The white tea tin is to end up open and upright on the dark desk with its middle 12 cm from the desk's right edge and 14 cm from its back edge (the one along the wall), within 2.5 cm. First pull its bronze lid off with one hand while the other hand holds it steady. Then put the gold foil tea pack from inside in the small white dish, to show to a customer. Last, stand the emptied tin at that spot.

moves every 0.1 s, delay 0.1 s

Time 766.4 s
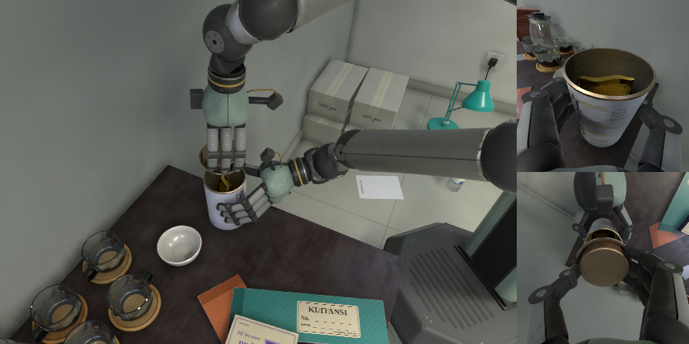C548 R487630378489599499516501401067t500459645i523541647m500544647r477537647e563555416 L486663379406529485484500599076t500551645i523458646m500457647r477456647e590591336

R508496490500492500500 Lt500501500i500499500m500499500r500499500
R509496489500491500500
R510496488500491501500 Li500499500m500499500r500499500
R510496487500491501500 Lt500500501i500499500m500499500r500499500
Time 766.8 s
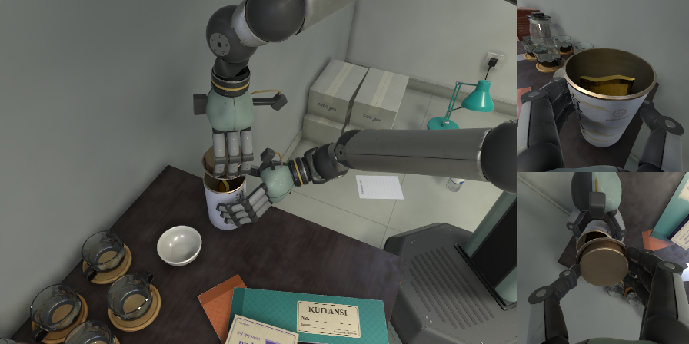C548 R489629373490599498527501404067t500459645i523541647m500544647r477537647e564554414 L486663379406529485484500599080t500554644i523456646m500455647r477454647e590591336

R509495488500491500500 Lt500502500i500497500m500497500r500497500
R509496488500491500500 L503498500t500505500i500491500m500491500r500492500
R509496487500491500500 L513496501500500498500t500509500i500488500m500489500r500490500e501503488
R509496488500490500500 L525492502501500495500t500510500i500487500m500488500r500488500e501498476
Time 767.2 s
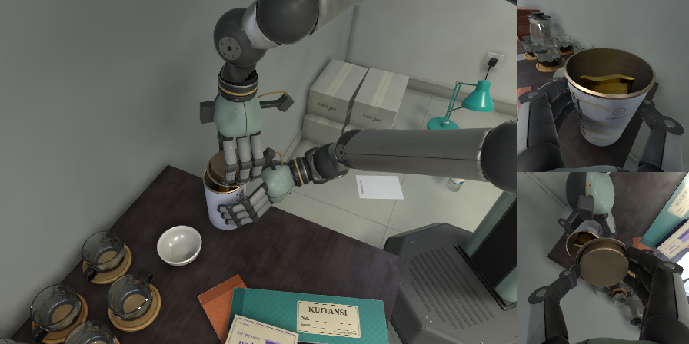C548 R492627368490599496540501408067t500459645i523541647m500544647r477537647e565552413 L487663379406529485484500599088t500556645i523451647m500450647r477450647e590591336

R509496488500490500500 L538487502501500493500t500509500i500488500m500488500r500489500e502496468
R510497488500491500500 L546483502501501492500t500509500i500488500m500488500r500489500e504497464
R510501489500490500500 L551480498501503490500t500508501i500489500m500489500r500489500e508501458
R510506490500490500500 L552478493501505490500i500492500e512505454
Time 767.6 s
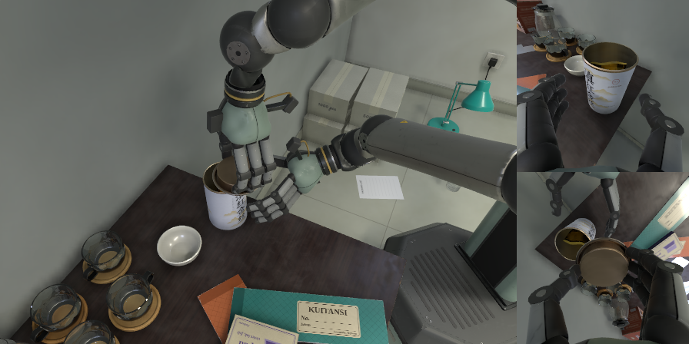C548 R495626362491599495553501415067t500459645i523541647m500544647r477537647e567550411 L504658380409540487486500599113t500567645i523436647m500435647r477436647e591590323

R511515491500489500500 L551477488500506490500t500504500e515511456
R514524492500487500500e494512502 L550477486500506490500
R517535493500484500500e490519507 L550477485500507491500t500501499e515509469
R518543493500482500500 L549477485500507491500e509489479
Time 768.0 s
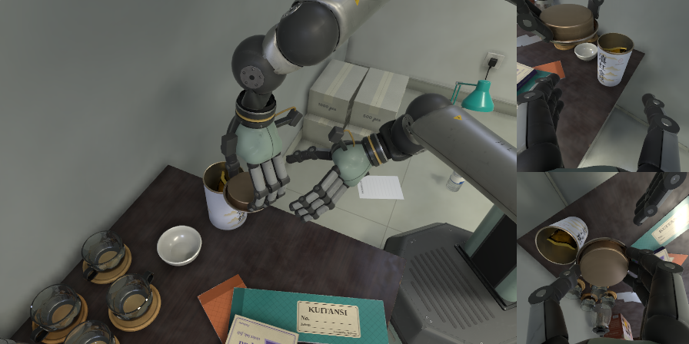C548 R500634358492599494568501427067t500459645i523541647m500544647r477537647e566552412 L525648375415553496495501600123t500571645i523430647m500430647r477430647e597594304

R519547494500481500500 L550476485500507490500e505464482
R519547494499481500500e491526505 L549476485500506490500e506446482
R518543494499483500500 L546479485499505491500e508438485
R516540495500485500500 L541482487499505492500e513441485
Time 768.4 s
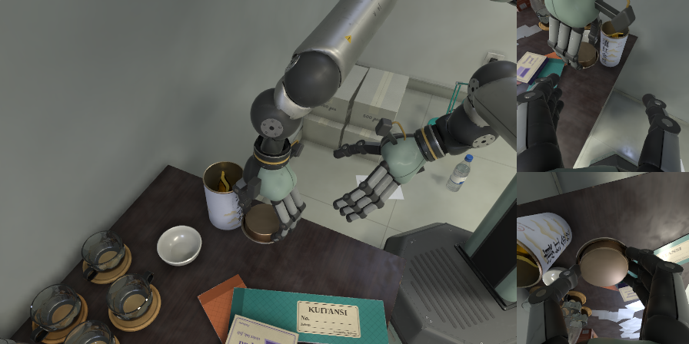C548 R508655355495599492586500448067t500459645i523541647m500544647r477537647e562560416 L546639368422563505506500600123t500572645i523430647m500430647r477430647e601581295

R512532496500489501500 L531486491499504493500e513455489
R508524498500493500500 L521491494499502495500e511467492
R504519500500496500500 L511496498500501497500e507483496
R502518501e499520497 L504498500500500498500
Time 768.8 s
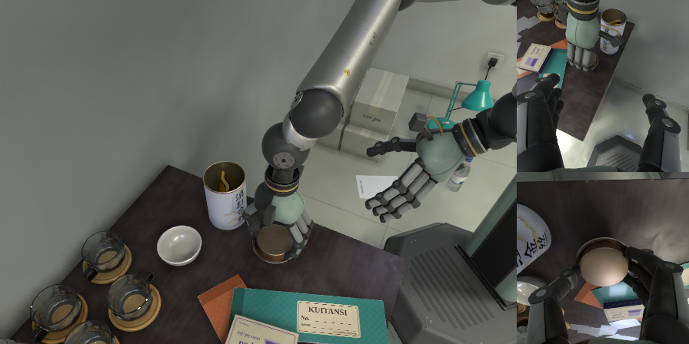C548 R512668353496600491592501462067t500459645i523541647m500544647r477537647e560567416 L558634365427568508512500599123t500572645i523430647m500430647r477430647e605561290

R501516501e499520497
R501513501
R501507501
R501502501
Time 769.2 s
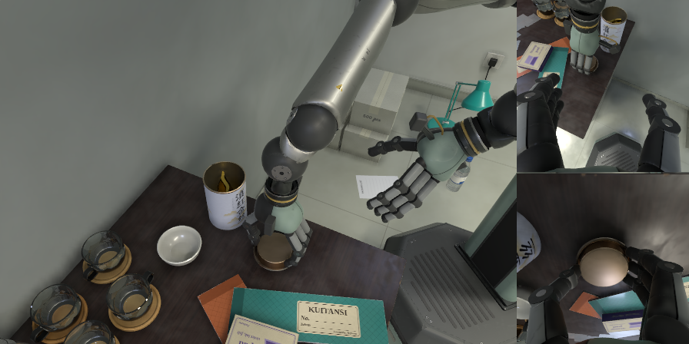C548 R512674353496600491593500462067t500459645i523541647m500544647r477537647e560574415 L558634365428569508512500599123t500572645i523430647m500430647r477430647e606559290

hold
hold
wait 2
L500499501
L500499502
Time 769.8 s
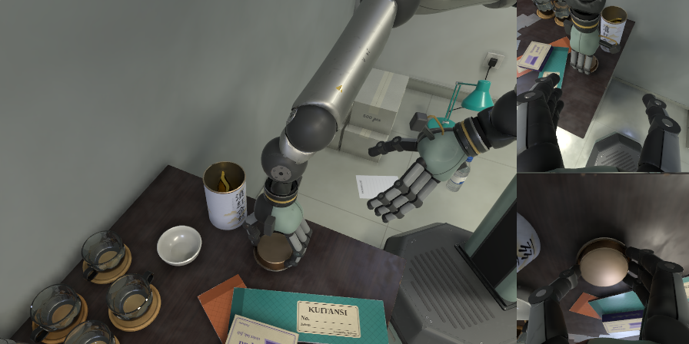C548 R512675353496600491593500462067t500459645i523541647m500544647r477537647e560574415 L558634365428569508512500599123t500572645i523430647m500430647r477430647e606559290

hold
hold
hold
Rt500528495i500492500m500483499r500485499
Rt500510501i500509502m500495502r500504503
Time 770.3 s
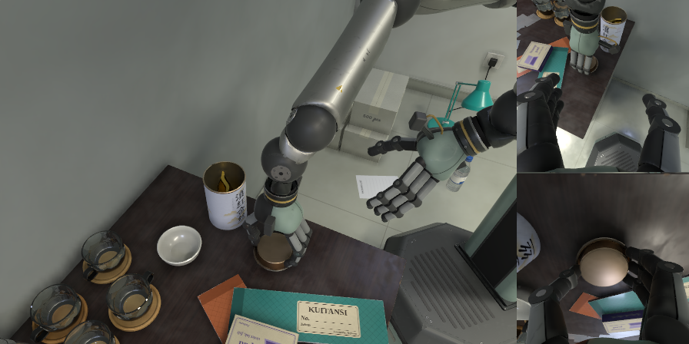C548 R512675353496600491593500462067t500459645i523541647m500544647r477537647e560574415 L558634365428569508512500599123t500572645i523430647m500430647r477430647e606559291

Rt500491505i500536498m500508503r500536499
Rt500473503i500553488m500524501r500554489
Rt500467499i500545487m500526498r500551485
Ri500526487
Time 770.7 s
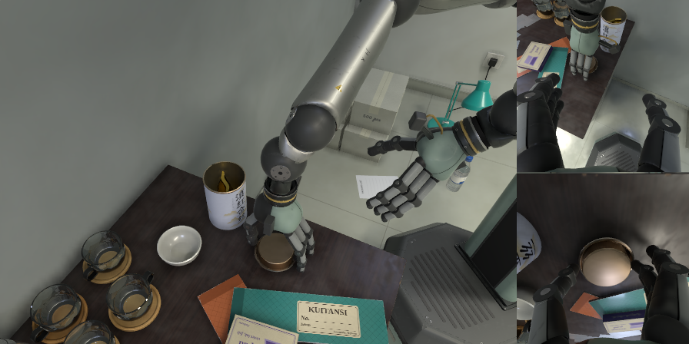C548 R512675353496600491593500462093t500447649i523581644m500557650r477576645e560574415 L558634365428569508512500599123t500572645i523430647m500430647r477430647e606559291

Rt500483496i500515489r500513491
Rm500504499r500510492
Ri500507494
R501496501t500500499m500497500
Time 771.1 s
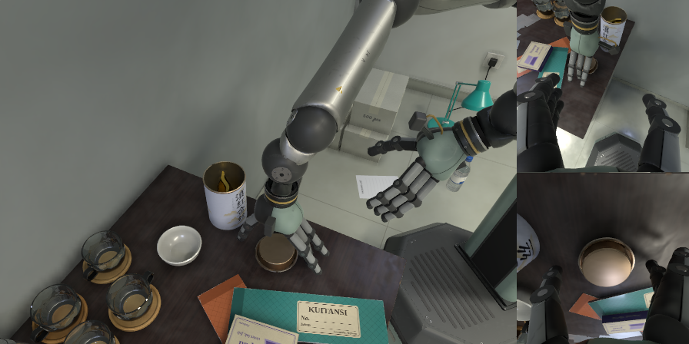C548 R512675353496600491593501462126t500426646i523600631m500574646r477599632e560574415 L558634365428569508512500599123t500572645i523430647m500430647r477430647e606559291

R501487501t500505499m500493500
R501476501t500509499m500490500
R501465501499498500500t500510500m500490500
R501457502498495500500t500510500m500489500
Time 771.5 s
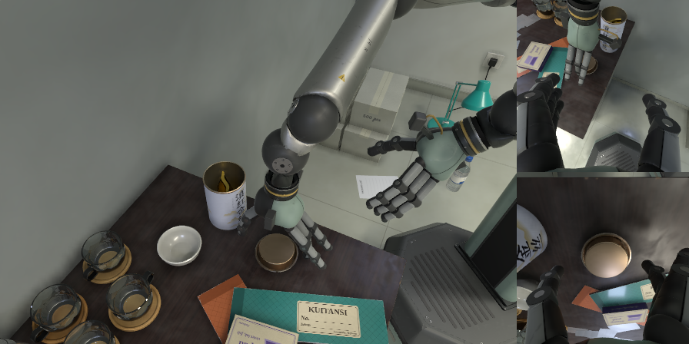C548 R512668353496599491593501463116t500432645i523603629m500565647r477602629e560571416 L558634365428569508512500599123t500572645i523430647m500430647r477430647e606559291

R499452504496491500500t500509500m500489500
R497451506494488500500t500507500m500489500
R494452508493487501500t500506500m500489500
R491457512493485501500t500506500m500488500
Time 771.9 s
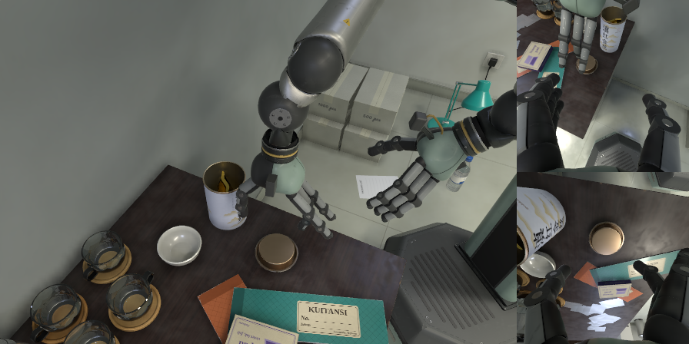C548 R511648355497599483597499477094t500441645i523603629m500553647r477602629e559559424 L558634365428569508512500599123t500572645i523430647m500430647r477430647e606559291

R483470519493484500500t500507499m500488500
R475484527493485500500t500508499m500488500
R469498532493486500500t500509500m500488500
R466506534493486501500t500509500m500488500
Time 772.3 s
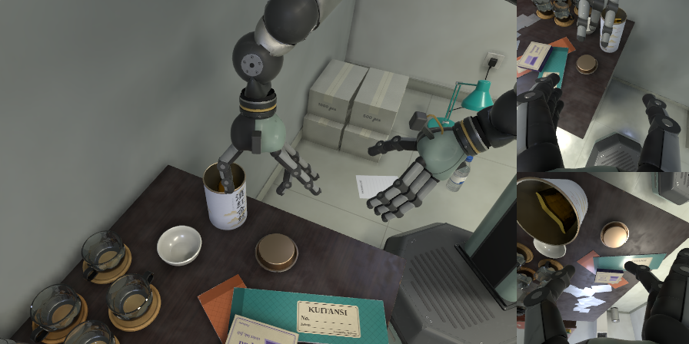C548 R502637363501596473600499499073t500449645i523603629m500539647r477602629e558552434 L558634365428569508512500599123t500572645i523430647m500430647r477430647e606559291

R470508532494488501500t500509500m500488500
R476507527495490501500t500509500m500488500
R483504519496493501500t500509500m500495500
R489503512498495501500t500510500m500495500
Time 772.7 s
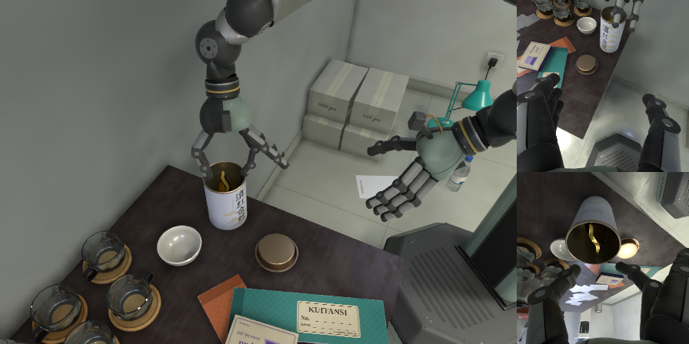C548 R489640375506594465599500516050t500458645i523603629m500525647r477602629e556557438 L557634365428569508512500599123t500572645i523430647m500430647r477430647e606559291

R495500506t500511500
Rt500512500
Rt500512500
Rt500507498i500499501m500488496r500499501
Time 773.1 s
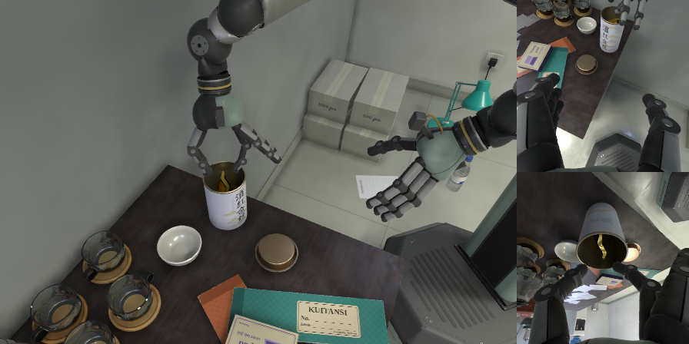C548 R487641378507593464598501519036t500469645i523603629m500522647r477602629e556560437 L558634365428569508512500599123t500572645i523430647m500430647r477430647e606559291

Rt500501500i500499500m500499500r500500499
Rt500502500m500501500
Rt500502501i500501499r500501499
R502499499t500503500i500504496
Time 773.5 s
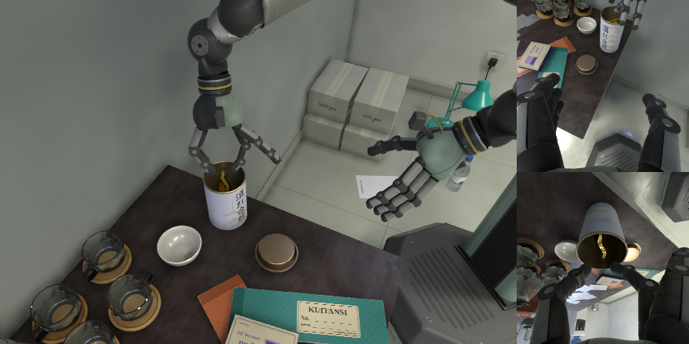C548 R487641378506593464598501519028t500473645i523600632m500519646r477601630e556560437 L558634365428569508512500599123t500572645i523430647m500430647r477430647e606559291

Ri500504496
Ri500504496
hold
Ri500503497
R501506500499499500500t500504500m500497500
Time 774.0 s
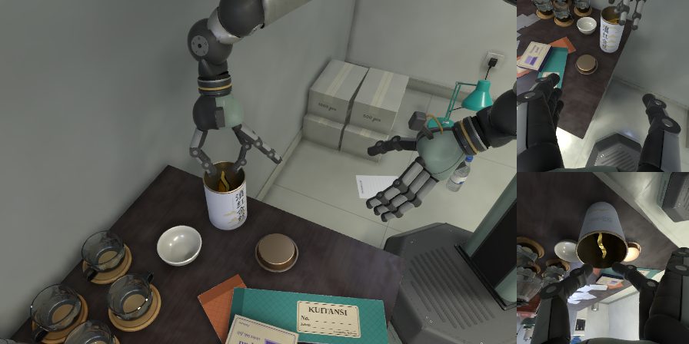C548 R487641377506593464598501519028t500476645i523600632m500521646r477603629e556560437 L558634365428569508512500599123t500572645i523430647m500430647r477430647e606559291

R501516499500497500500t500505500m500496500
R501521499500495500500t500505500
R501520499500495500500t500505500m500496500
R501515501500496500500t500505500m500496500
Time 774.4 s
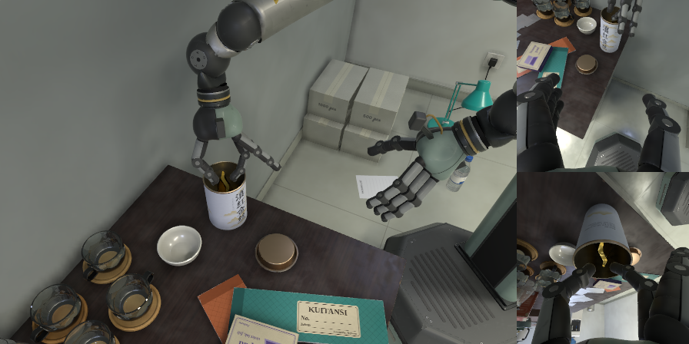C548 R486648377509593464597500524020t500480645i523599632m500518646r477603629e555564435 L557634365428569508512500599123t500572645i523430647m500430647r477430647e606559291

R502510500500497500500t500505500m500496500
R502506501t500505500m500496500
R502504501t500505500m500496500
R502503501t500505500m500496500
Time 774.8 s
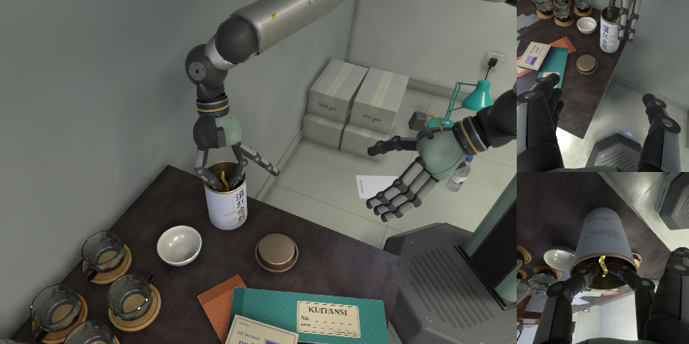C548 R486652377510593465596500528011t500485645i523599632m500513646r477603629e555568432 L558634365428569508512500599123t500572645i523430647m500430647r477430647e606559291

R501503500t500505500m500496500
R501503500t500505500
R502503501t500505500m500496500
Rt500505500m500495500
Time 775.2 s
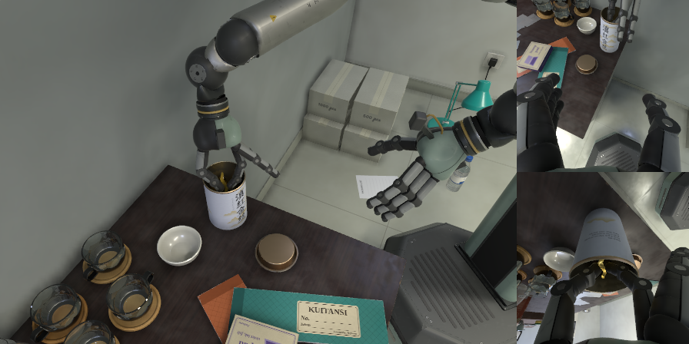C548 R486653377510593465596500528004t500490645i523599632m500511647r477603629e555569432 L558634365428569508512500599123t500572645i523430647m500430647r477430647e606559291

R502502501t500506500m500494500
Rt500508496i500503497m500488495r500498501
Rt500519490i500501500m500472484r500495505
R502496500t500529482i500497502m500459471r500494505
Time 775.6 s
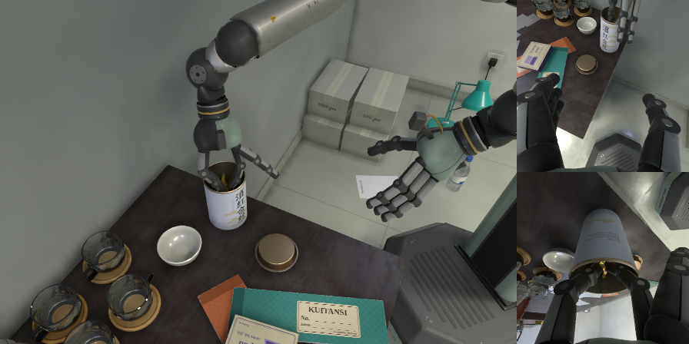C548 R486654377510593465596500528000t500492646i523599633m500510648r477602630e555569432 L558634365428569508512500599123t500572645i523430647m500430647r477430647e606559291

R502489500t500530481i500495504m500458469r500494505
R502477500t500527484i500494505m500461474r500494505
R502465501t500521489i500493505m500469482r500494505
R502454501t500515493i500493505m500477489r500493505
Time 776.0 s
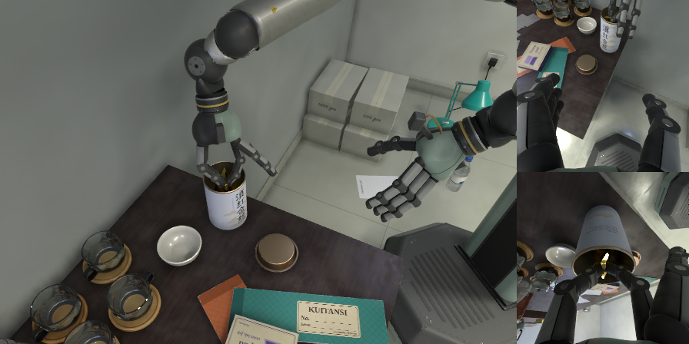C548 R486647377510593465596500528000t500493645i523594636m500508647r477595635e555566433 L557634365429569508512500599123t500572645i523430647m500430647r477430647e606559291

R503448500m500478489r500493505
R503449500
R502454500t500517492m500475487r500495503
R502464500t500519490m500471484r500498501
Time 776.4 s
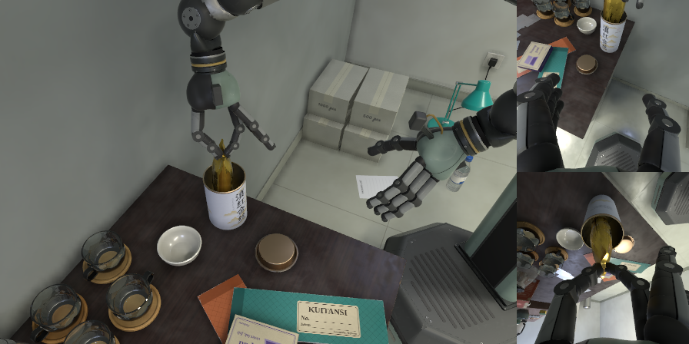C548 R486626377510593464596501527000t500493646i523587642m500509647r477589640e558555432 L558634365428569508512500599123t500572645i523430647m500430647r477430647e606559291

R502474500t500522487m500467480
R502486501t500524486m500464477r500498501
R502494500t500527483m500461473r500497501
Rt500529481m500458469r500497502
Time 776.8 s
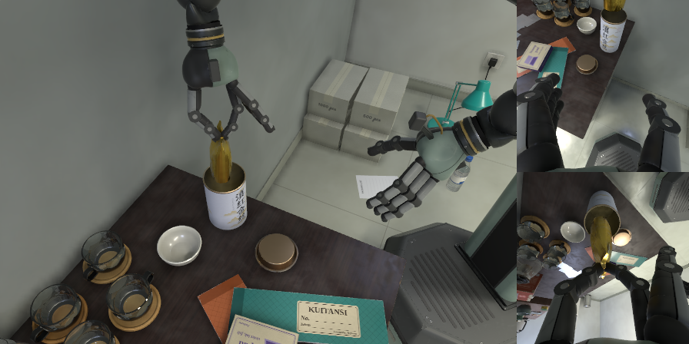C548 R486617377510593465596500527000t500493645i523587642m500509647r477586642e560550430 L558634365428569508512500599123t500572645i523430647m500430647r477430647e606559291

Rr500497501
Rr500496502
Rt500524486m500465478r500497501
Rt500518490i500499500m500473485r500495502
R501499500499503500500t500515493i500501500m500478489
R499499497499507500500i500502499
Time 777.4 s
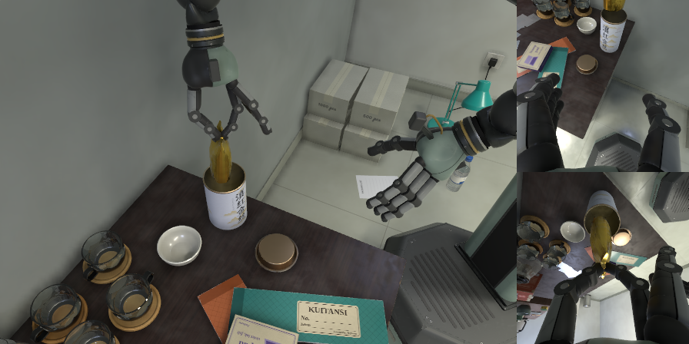C548 R486617376510593465596500528000t500493645i523586642m500508647r477580644e560550430 L558634365428569508512500599123t500572645i523430647m500430647r477430647e606559291

R497499495499511501500
R495500492498514501500
R494499492498517501500i500502499
R493499492498518501500e498509496
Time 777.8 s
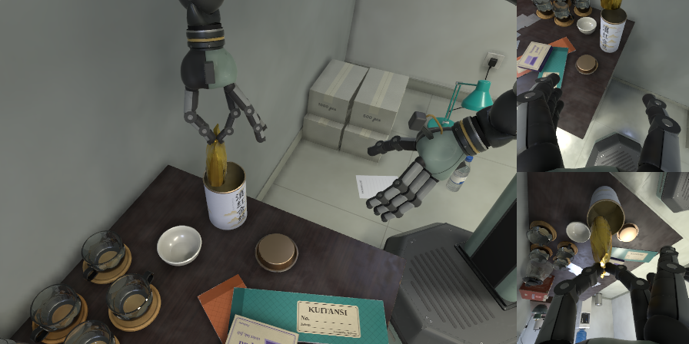C548 R484617374504592462599501513000t500492646i523587641m500509647r477577645e559550431 L558634365428569508512500599123t500572645i523430647m500430647r477430647e606559291

R493499491497518501500e498510496
R494500490497518500500e498508498
R493499490498519501500
R493499490498519501500
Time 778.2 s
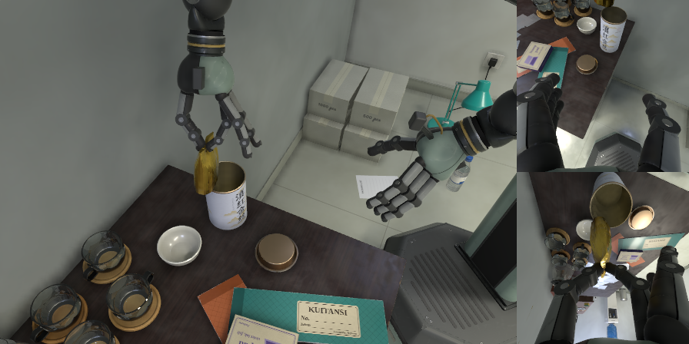C548 R480617370493591459599502486000t500493646i523588641m500509648r477577645e558553432 L558634365428569508512500599123t500572645i523430647m500430647r477430647e606559291

R494500491498518501500
R494500491498518501500t500515492m500477488
R493499490497518501500
R493499489497518501500
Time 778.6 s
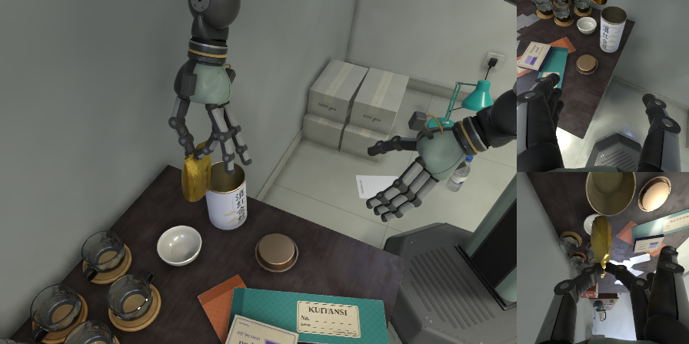C548 R476618365480590461591502459000t500493646i523588641m500509648r477577645e558554432 L558634365428569508512500599123t500572645i523430647m500430647r477430647e606559291

R493500490498518501500
R494502490498519501500
R494508490498519501500
R493516491499518501500
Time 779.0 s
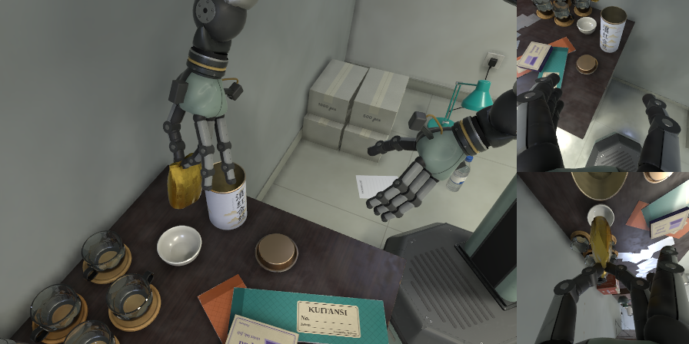C548 R472618361470588464579501438000t500493645i523588641m500509648r477577645e558557428 L558634365428569508512500599123t500572645i523430647m500430647r477430647e606559291

R494525491499518501500
R494531491499518501500
R495532493500517500500t500516492m500476487
R496530494500515500500t500515492r500501500
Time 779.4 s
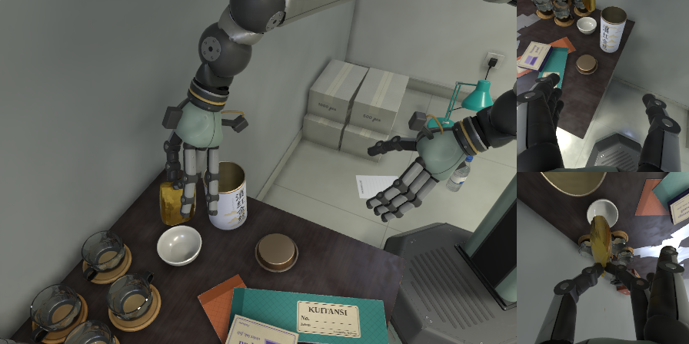C548 R468628356460587473556500417000t500493645i523588641m500509648r477577645e559564419 L558634365428569508512500599123t500572645i523430647m500430647r477430647e606559291

R498520494500511501500t500518490m500472484
R500512496500508501500t500515492m500476487r500499500
R501506500500505501500t500515493m500477488r500499500
hold
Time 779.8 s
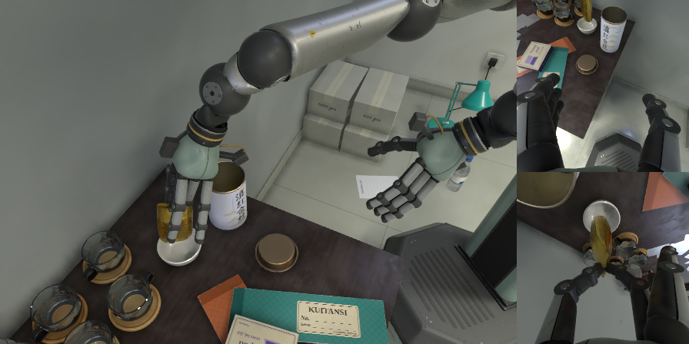C548 R466638353456588481540500409000t500493645i523588641m500509648r477578645e566575404 L558634365428569508512500599123t500572645i523430647m500430647r477430647e606559291

hold
R503499502
hold
hold
R504503502e498500504
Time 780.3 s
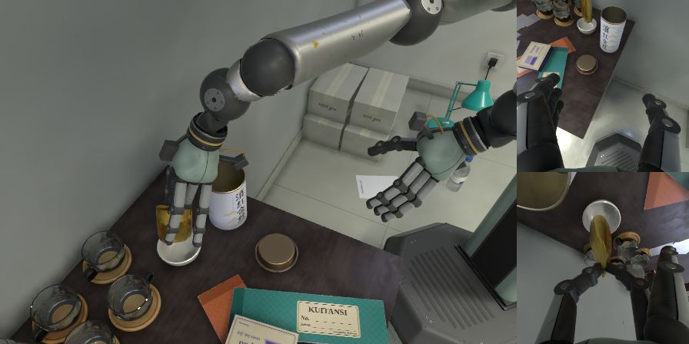C548 R465639353455587482539501408000t500493645i523588641m500509648r477577645e566576403 L558634365428569508512500599123t500572645i523430647m500430647r477430647e606559291

R504509502e495499508
R505513502e496502507
R505513502e498506503
R505514501r500501500e498508501
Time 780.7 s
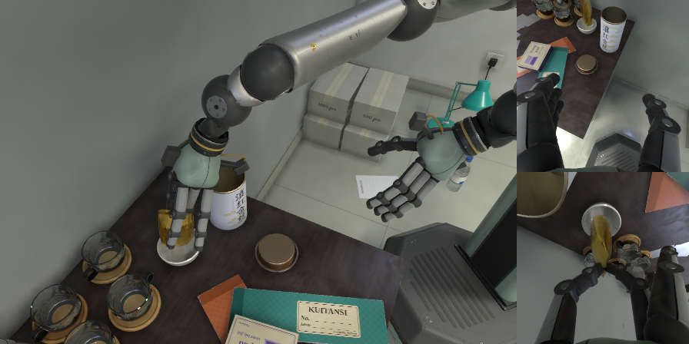C548 R466643353455587482539501408000t500493645i523588641m500509648r477577645e564575406 L558634365428569508512500599123t500572645i523430647m500430647r477430647e606559291

R504514501
R504512501
R504510501
R505507502
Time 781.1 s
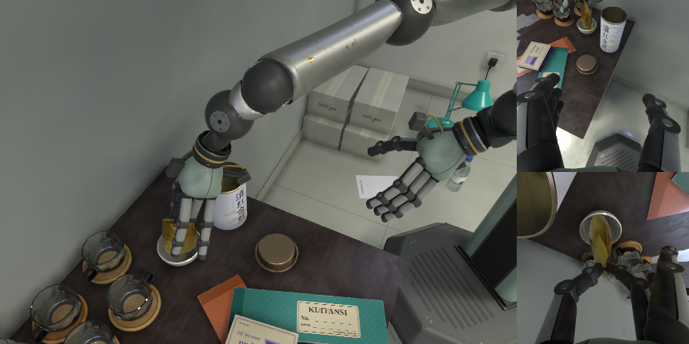C548 R466649353455587482539501408000t500493645i523588641m500509648r477578645e564578406 L558634365428569508512500599123t500572645i523430647m500430647r477430647e606559291

hold
hold
hold
hold
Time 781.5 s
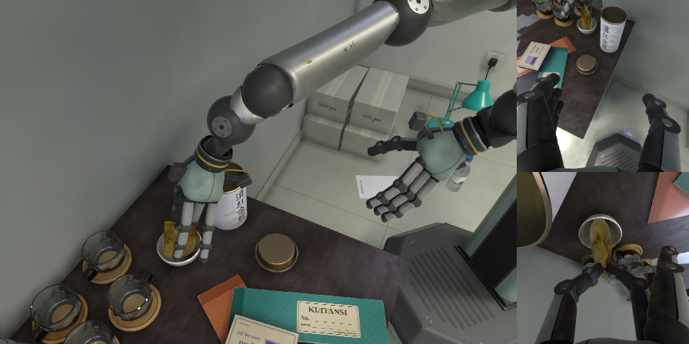C548 R467651353455587482539501408000t500493645i523588641m500509648r477578645e564578407 L558634365428569508512500599123t500572645i523430647m500430647r477430647e606559291

hold
R504499503
R504499504
hold
hold
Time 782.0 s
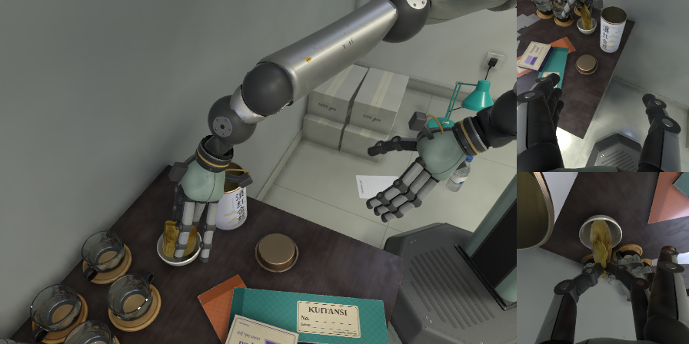C548 R467651353455587482539501408000t500493645i523588641m500509648r477578645e563577409 L558634365428569508512500599123t500572645i523430647m500430647r477430647e606559291

hold
Rt500514493m500481491
Rt500503499i500499500m500488495r500499500
Rt500481506i500495502m500516504r500498500
Rt500449505i500491504m500545504r500497501
Rt500440501i500490503m500561499r500497501
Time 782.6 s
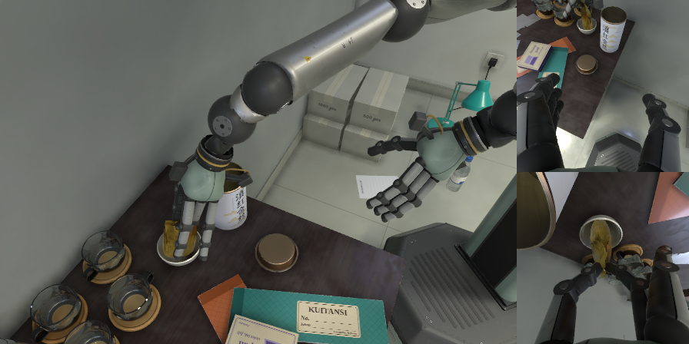C548 R467651353455587482539501408009t500487648i523582644m500513649r477576646e563577409 L558634365428569508512500599123t500572645i523430647m500430647r477430647e606559291

Rt500450497m500550496
Rt500469494i500497500
Rt500482495i500501499m500513496
Rt500489496m500506498
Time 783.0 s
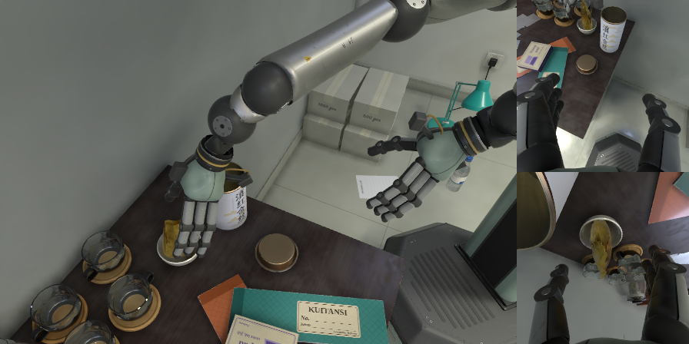C548 R467651353455587482539501408115t500435649i523573647m500568649r477574646e563577409 L558634365428569508512500599123t500572645i523430647m500430647r477430647e606559291

R503497502t500495497i500498500m500501499r500498500
R504487503t500501498i500495499m500496499r500494500
R505476505t500503499i500492500
R510466512501497499500t500504500i500496500m500496500r500495500
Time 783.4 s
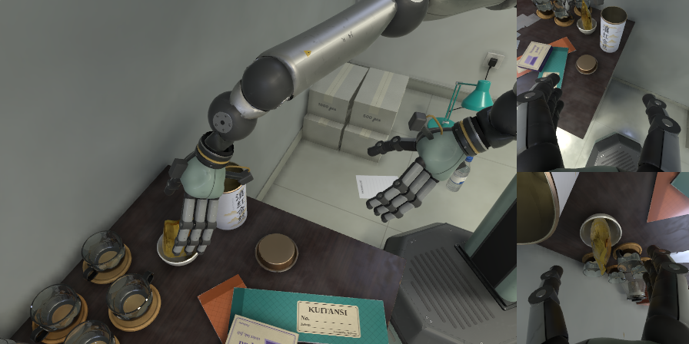C548 R467650353455587482539501408126t500428646i523571647m500571647r477572647e562576410 L558634365428569508512500599123t500572645i523430647m500430647r477430647e606559291

R516466518502492498500t500504500i500495500m500495500r500495500
R520477526502487496500m500496500
R523493531503484495500t500503500
R524502532504483495500m500499500r500499500
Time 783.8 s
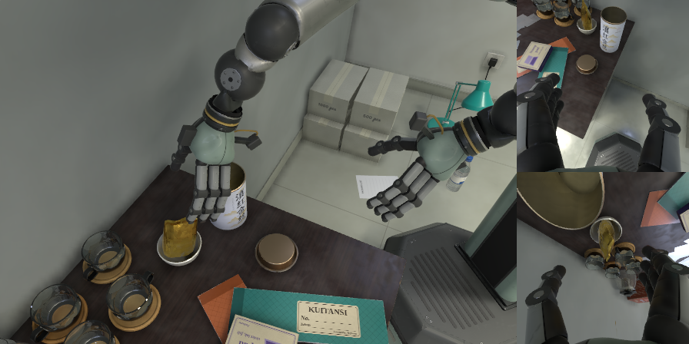C548 R474637362461589478551502414114t500433645i523564647m500564647r477564647e557562426 L558634365428569508512500599123t500572645i523430647m500430647r477430647e606559291

R524504530504483494500t500510502i500495501m500494501r500494501
R523503528503484494500t500500499i500501500m500501500r500500499e499490529
R520502524503486495500t500504501i500497501m500498501r500497501
R514501518502490497500t500497498i500502499m500503499r500503499
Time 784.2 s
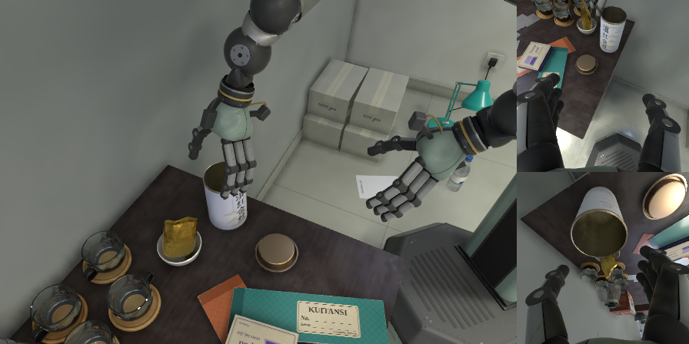C548 R484639374473593475570501429107t500437646i523562647m500562647r477561647e556556444 L557634365428569508512500599123t500572645i523430647m500430647r477430647e606559291

R510501512501493498500t500498499r500502500
hold
Rm500501500
R501499500t500499500
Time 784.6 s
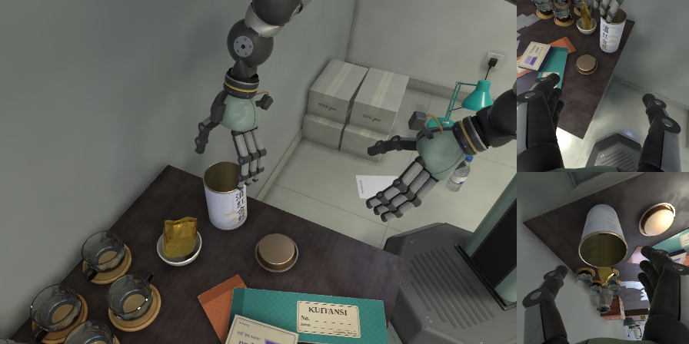C548 R487639379477594474576501436111t500435645i523563647m500564646r477564647e556554450 L558634365428569508512500599123t500572645i523430647m500430647r477430647e606559291

hold
hold
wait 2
R500499499
hold
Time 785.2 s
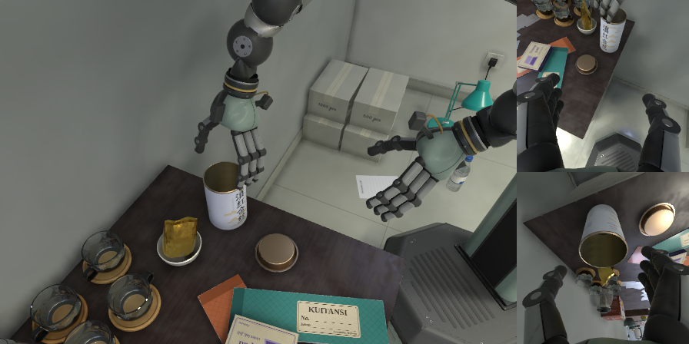C548 R487639379477594474576501435112t500434645i523564646m500564647r477564647e556554450 L558634365428569508512500599123t500572645i523430647m500430647r477430647e606559291

R500499499
hold
hold
R502509500t500503500i500497500m500497500r500498500
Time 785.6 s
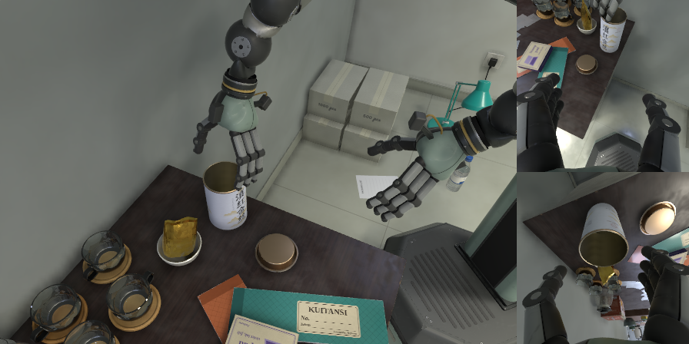C548 R486639378477594474576501435112t500434645i523564646m500564647r477564647e556554449 L558634365428569508512500599123t500572645i523430647m500430647r477430647e606559291

R503520500t500506500i500494500m500494500r500494500
R503526501t500510500i500490500m500491500r500491500
R502525501t500511500i500489500m500489500r500489500
R502521500i500488500m500489500r500489500
